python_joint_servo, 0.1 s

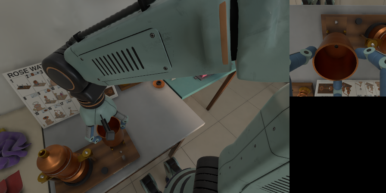R joints -35 -10 118 -7 63 -22, 271 178 229, 1 0 -100, 50 87 0, 72, tips 0 -50 146, 37 21 146, -35 20 146. Torso joints 184. Base. Camera 43 171 627, 53 -33 -78, -52 -85 0
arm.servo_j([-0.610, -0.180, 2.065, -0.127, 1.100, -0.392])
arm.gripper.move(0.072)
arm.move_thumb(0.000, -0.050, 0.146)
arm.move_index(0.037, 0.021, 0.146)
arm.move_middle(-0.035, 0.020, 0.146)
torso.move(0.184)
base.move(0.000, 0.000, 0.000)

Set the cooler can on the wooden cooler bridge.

arm.servo_j([-0.614, -0.176, 2.074, -0.133, 1.086, -0.383])
arm.gripper.move(0.058)
arm.move_thumb(0.000, -0.029, 0.143)
arm.move_index(0.010, 0.006, 0.137)
arm.move_middle(-0.009, 0.006, 0.137)
